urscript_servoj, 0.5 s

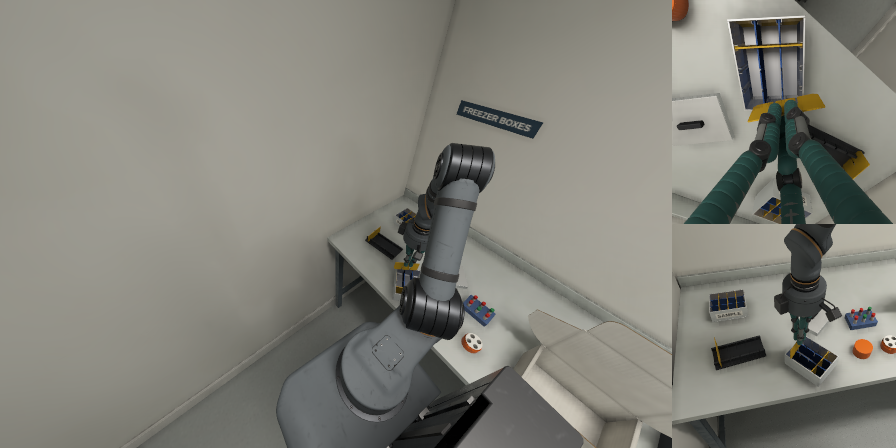R joints 84 -35 33 123 -6 27 -49, 285 -395 128, 1 -1 -100, 13 99 -1, 6. Torso joints 823. Base. Camera 8 124 860, 59 -38 -71, -54 -84 0
servoj([1.4634, -0.6070, 0.5763, 2.1440, -0.1128, 0.4735, -0.8533])
rq_move(243)
set_torso([0.823])
set_base([0.000, 0.000, 0.0000])

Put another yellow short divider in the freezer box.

servoj([1.5047, -0.5995, 0.5603, 2.2919, -0.0797, 0.3331, -0.6860])
rq_move(255)
